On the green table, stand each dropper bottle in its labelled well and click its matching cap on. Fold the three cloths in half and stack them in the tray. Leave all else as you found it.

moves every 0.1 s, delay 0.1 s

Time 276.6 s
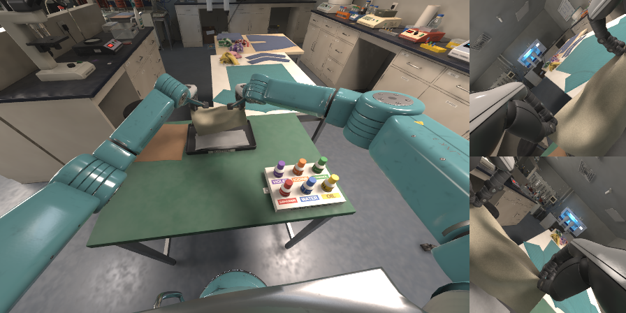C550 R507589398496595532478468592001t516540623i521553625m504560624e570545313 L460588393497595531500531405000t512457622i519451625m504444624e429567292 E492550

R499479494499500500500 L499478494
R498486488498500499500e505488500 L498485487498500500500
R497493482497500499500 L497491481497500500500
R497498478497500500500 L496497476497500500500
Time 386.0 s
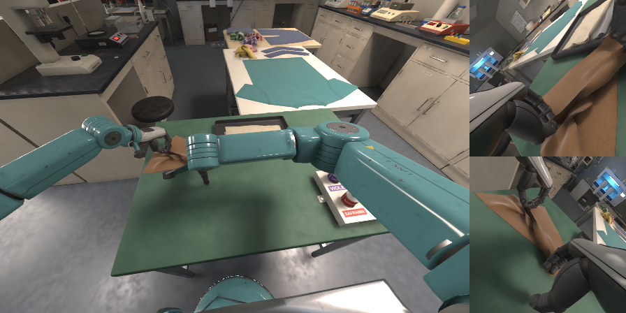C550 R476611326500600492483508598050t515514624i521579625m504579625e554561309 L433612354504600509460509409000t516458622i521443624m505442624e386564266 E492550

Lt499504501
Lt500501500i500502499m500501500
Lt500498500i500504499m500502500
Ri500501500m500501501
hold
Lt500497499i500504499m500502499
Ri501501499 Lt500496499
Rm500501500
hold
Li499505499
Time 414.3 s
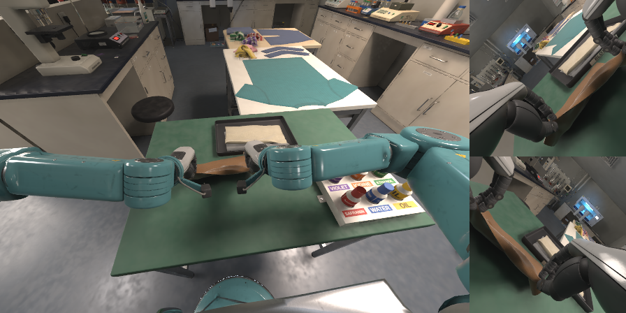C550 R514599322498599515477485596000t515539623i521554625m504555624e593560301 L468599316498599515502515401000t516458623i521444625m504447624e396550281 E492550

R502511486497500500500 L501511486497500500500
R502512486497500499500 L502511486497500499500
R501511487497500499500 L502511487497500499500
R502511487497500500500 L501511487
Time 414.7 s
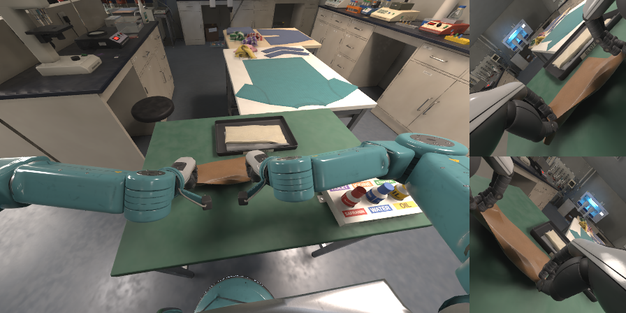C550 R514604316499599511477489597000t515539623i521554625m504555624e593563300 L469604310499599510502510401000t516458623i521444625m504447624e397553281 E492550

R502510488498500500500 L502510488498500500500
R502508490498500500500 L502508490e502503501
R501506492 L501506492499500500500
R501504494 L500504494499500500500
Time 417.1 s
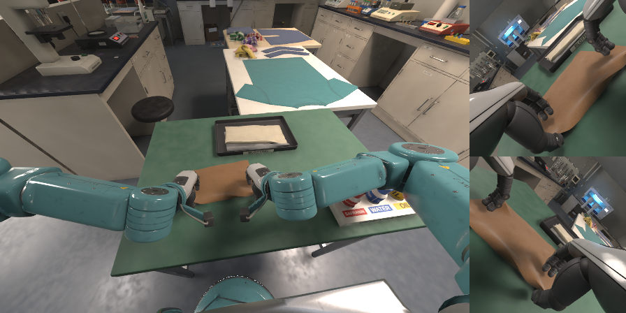C550 R515609310499600507477492597037t515521624i521572625m504573626e593566298 L470609304499600507502507400036t515479624i521427625m504427625e398556281 E492550

R500494499 L500494498
R501492499t500497500 L500492499
R501489499e499491504 L500489500
R500487501 L499488501501500500500
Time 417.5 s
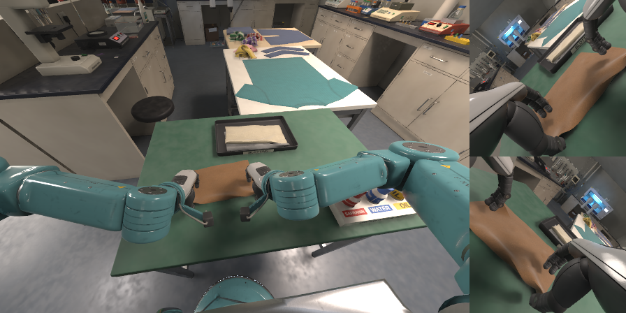C550 R515606310499600507477493597050t515515624i521579625m504579626e593564299 L470606304499600507502507400050t515485624i521421625m504421625e398554281 E492550

R500486504502500499500 L499486504502500500500
R500486507503500500500 L498485507503500500500
R499487510504500500500 L498487509504500501500
R499489511504500501500 L498489510504500501500
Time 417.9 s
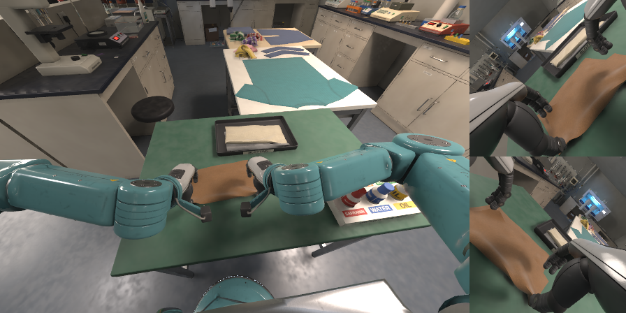C550 R515600312499599510477490597050t515514624i521579625m504579626e593561301 L469600306499599510502510401050t515485624i521421625m504420625e397552281 E492550

R499492513505500501500 L498492513505500501500
R500495514506500501500 L498495514506500500500e499494500
R500497514506500500500 L498497514506500501500
R500497514506500501500 L498497514506500501500
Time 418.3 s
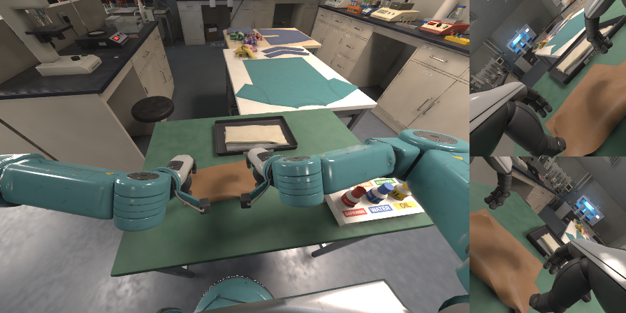C550 R515597317498598518477482596050t515514624i521579625m504579626e594560301 L468597312498598518502518402050t515485624i521421625m504420625e397549282 E492550

R499497514506500501500 L499497513506500501500
R500498513505500501500 L499497512506500501500
R500498510505500501500 L499498511505500500500
R500498508504500501500 L499498509504500500500
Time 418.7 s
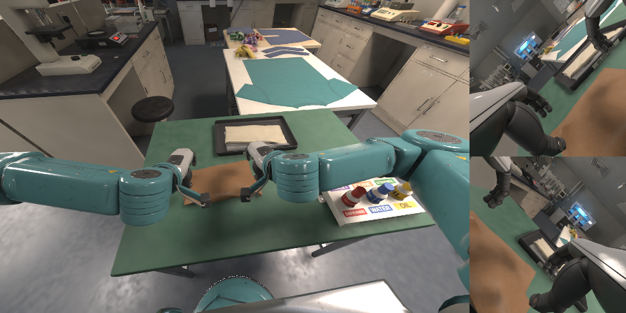C550 R515596323497597525478475594050t515514624i521579625m504579626e595560300 L468596317496596526502526403050t515485624i521421625m504420625e397549282 E492550

R499499506 L499499505
R500500504501500500500 L500500503501500500500
L500500502
R500500500
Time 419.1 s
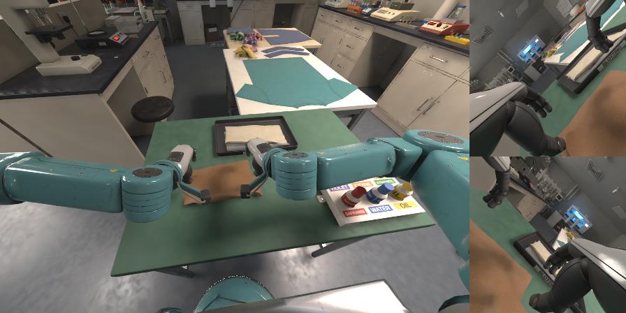C550 R515595326497596528478472593050t515514624i521579625m504579626e595560300 L468595320496596529502529404050t515485624i521421625m504420625e397549281 E492550

hold
hold
R500501500501500500500t500506500i500494500m500494500 L500501501501500500500t500493500i500505500m500506500
R499502499502500500500t500512500i500489500m500488500 L500502501t500488500i500511500m500511500
R498504498503500500500t500505500i500494500m500494500 L500505503502500501500i500512500m500512500
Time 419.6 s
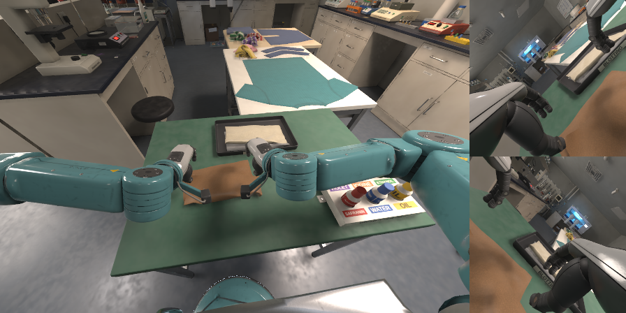C550 R515596326496595530478470593040t515519624i521574625m504574626e595560300 L468596320496595530502530405040t515480625i521425625m504426626e397550281 E492550

R497506498503500501500t500505499m500499499e498503500 L500507505504500501500t501497500i500502500m500501500
R497509498504500501500t500499500i500498500m500497499e497505500 L501509506505500501500t501500500i500501500m500502500
R496510499506500501500t500503500i500495500m500495500 L501510507505500500500t500500499i500501500
R496512499505500500500 L501512507505500500500t500495499i500505499m500504499
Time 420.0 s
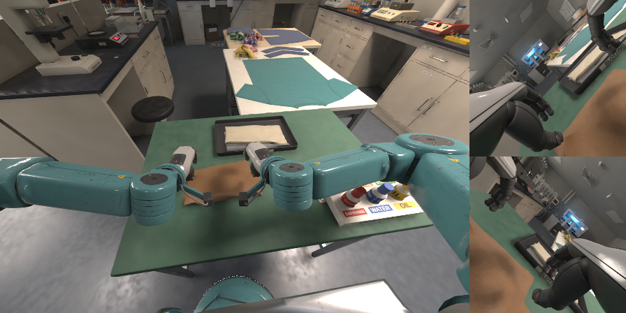C550 R513599325495593536478464591031t515523624i521569625m504569625e593563300 L468599323495593535502535407030t515476624i521431625m504431626e398553282 E492550

R497513499504500500500t500504500 L500513506504500500500t500501500i500501500m500501500
R498515499t500502500i500498500 L500515503t500497500i500501500m500501500e503506500
R498516500t500505499i500496499m500498499 L500515503t500500501
R498515501t500499500i500500499m500500499 L501514502t500498500m500501500
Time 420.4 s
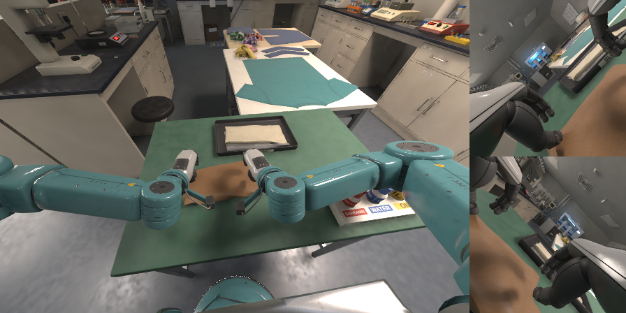C550 R512605325495592539478461589024t515527624i521565625m504566625e592567299 L468605325495592539501539408026t515473624i521433625m504433625e398555281 E492550

R499512500t500500501i500501500m500501500 L500513501t500494499i500504499m500503499
R499508500t500499501 L500509501t499500500i500500501m500501500
R500505500 L500505501t500501500
R500503500 Li500498501
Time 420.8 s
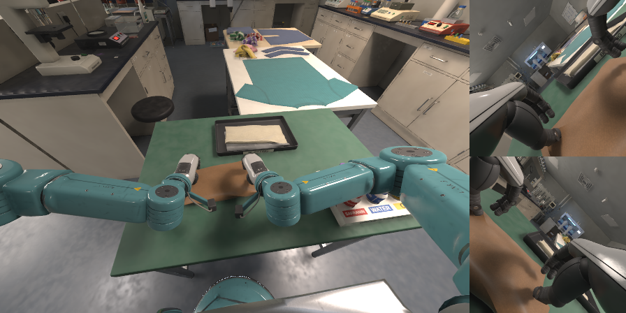C550 R512609325495592539478461589025t515526625i521566625m504567625e592569298 L468609325495592539501539408023t515472624i521433626m504434625e399558281 E492550

Lm500499500
L500500500
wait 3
R500501500 L500501500
L500502500
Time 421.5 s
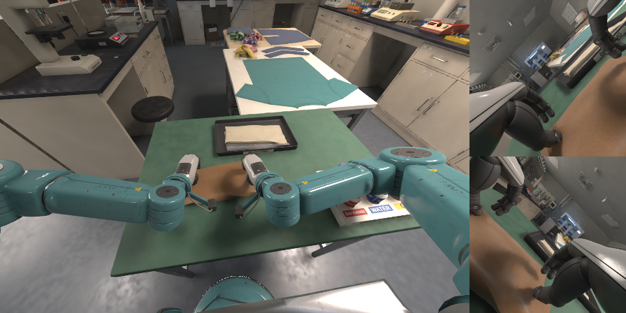C550 R512609325495592539478461589025t515527625i521566625m504567625e592569298 L468609325495592539502539408025t515473624i521433626m504433625e399558281 E492550

R500502500 L500503500
hold
R500502501 L500502500
R500502501 L500503500
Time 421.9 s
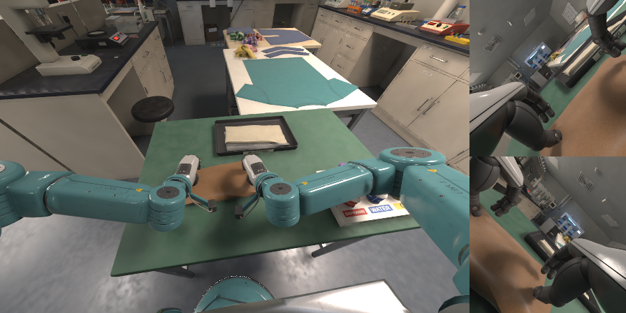C550 R512609325495592539478461589025t515527624i521566625m504567625e592569298 L468610325495592539502539408024t515472624i521433626m504433625e399559281 E492550

Lt500501501
Lt500502501
Rt500499500 L500503501
L499503501t500503501
hold
Lt501504501
hold
Lt501505501
R499501503 L499502502
R499502505 L498502503
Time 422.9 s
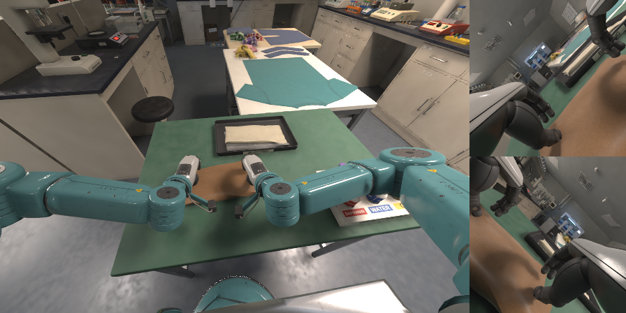C550 R512609325495592539478461589025t515527624i521566625m504567625e592569298 L468610325495592539501539408024t515472624i521433626m504433625e399559281 E492550

R498502507t500499500 L498502503t500505500
R498501508 L497502504t500504500
R497501509t500499500 L496503504
R497502509 L496503505
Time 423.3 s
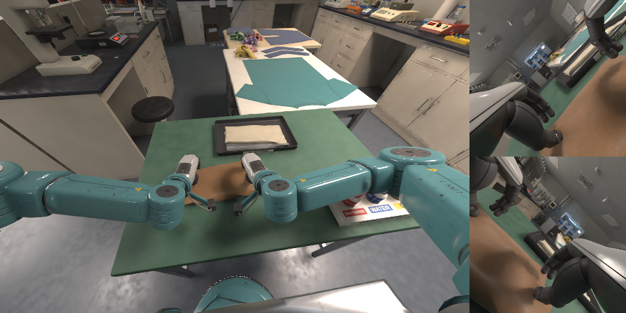C550 R511609328495592539478461589025t515526624i521566625m504567625e591569298 L467610326496592538501539408027t516475624i521433626m504433625e398558281 E492550

R496502509 L496503505
R497501509 L496502505501500501500t498501500
R498501508
R498502506 L497503503
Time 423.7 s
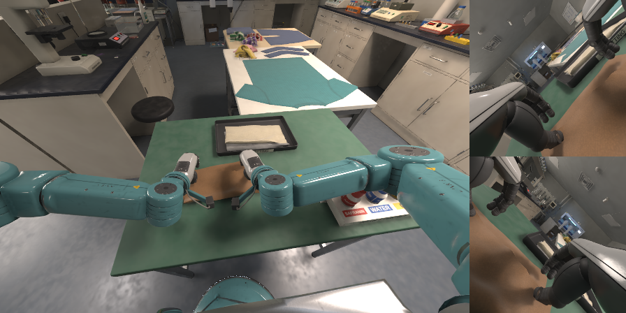C550 R510609331496592539478461590026t515526624i521566625m504567625e591568299 L466610327495592539501539408027t516475624i521433626m504433625e398558280 E492550

R498501504 Lt498500501
Rt501500501 Lt498500501
Lt497500501
hold
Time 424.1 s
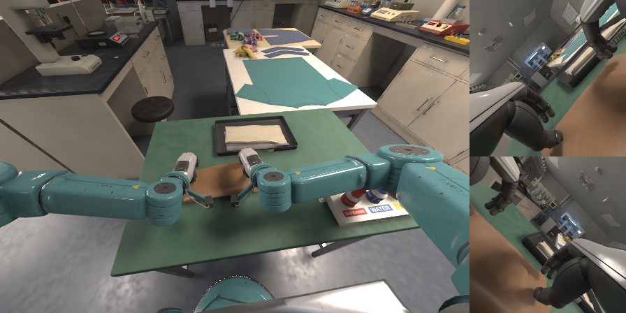C550 R509609332495592539478461589026t514526624i521566625m504567625e590568299 L466610328495592539501539408026t516474625i521433626m504433625e397558280 E492550

R500502501t502500500 Lt498501500
hold
Rt502500500 L499502501
R499502502
L498502502
R498501504
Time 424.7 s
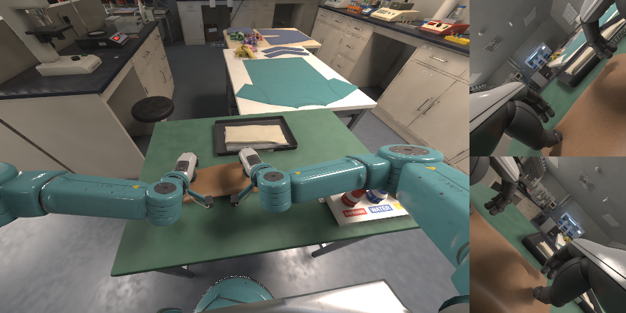C550 R509609332495592539478461589025t515527624i521566625m504567625e590568299 L466610328495592539501539408025t515473625i521433626m504433625e397558280 E492550

R497502505 L497503502t498501499
R496502507 L496503503
R496501508t501500500 L495502503
R495501509 L495502503
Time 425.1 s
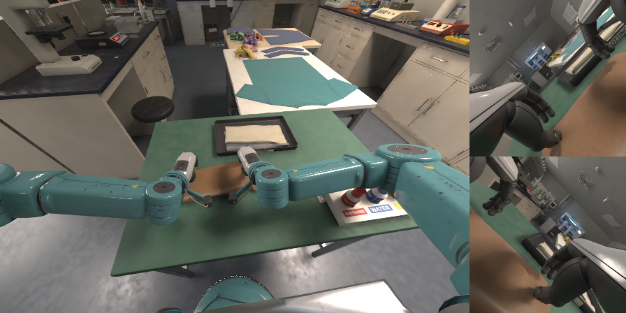C550 R508609334495592539478461590025t515527625i521566625m504567625e589568300 L465610329495592539501539408025t515473624i521433626m504433625e396558279 E492550

R495502509 L495502503t499502501
R494501509 L495502503
R494501509 L495502503
R495502509 L495502503
